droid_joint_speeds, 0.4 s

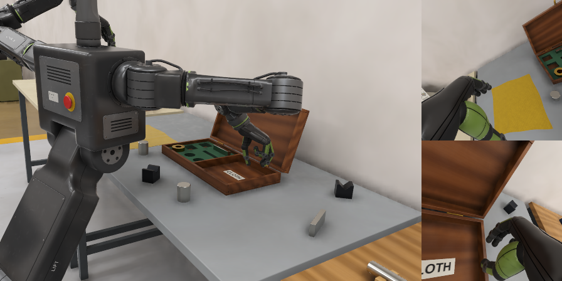R joints 90 51 -106 121 48 -94 119, 449 -258 84, 0 -1 -100, 71 -71 0, 31, tips 15 24 124, 24 69 125, 6 70 126, -10 40 66, -22 39 60. L joints 46 111 -5 118 111 -84 24, 310 398 405, 0 0 -100, -100 0 0, 96, tips 15 12 123, 21 -106 124, 4 -106 125, -13 -107 122, -28 -104 102. Torso joints 453. Base. Camera -559 -951 522, 72 63 -29, 67 -74 4

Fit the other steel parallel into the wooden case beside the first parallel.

[-0.05, 0.65, 0.01, 0.23, -0.09, -0.02, 0.01, 0.69, 0.000, 0.000, 0.000, 0.000, 0.000, 0.000, 0.000, 0.000, 0.000, 0.000, 0.000, 0.000, 0.000, 0.000, 0.000, 0.00, 0.00, 0.00, 0.00, 0.00, 0.00, 0.00, 0.00, 0.000, 0.000, 0.000, 0.000, 0.000, 0.000, 0.000, 0.000, 0.000, 0.000, 0.000, 0.000, 0.000, 0.000, 0.000, 0.000, 0.000, 0.000, 0.000]
